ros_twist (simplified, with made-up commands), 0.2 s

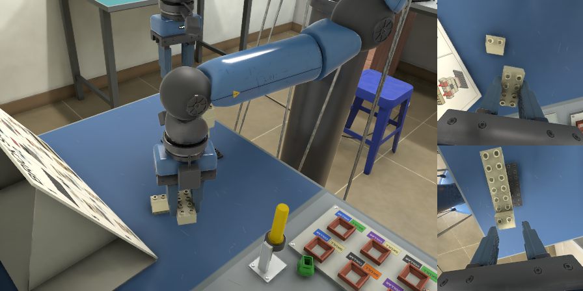R 313 -135 176, 1 1 -100, 99 -15 1, 42. L 482 99 58, 0 0 -100, -87 49 0, 31. Base. Camera 785 457 539, -58 -55 -59, -72 69 7

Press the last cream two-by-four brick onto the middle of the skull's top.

right_twist: {linear: {x: 0.028, y: -0.169, z: -0.078}, angular: {x: 0.00, y: 0.00, z: 0.00}}
right_gripper: {position: 0.080}
left_twist: {linear: {x: -0.105, y: -0.108, z: 0.164}, angular: {x: 0.00, y: -0.01, z: 0.23}}
left_gripper: {position: 0.000}
cmd_vel: {linear: {x: 0.000, y: 0.000}, angular: {z: 0.00}}
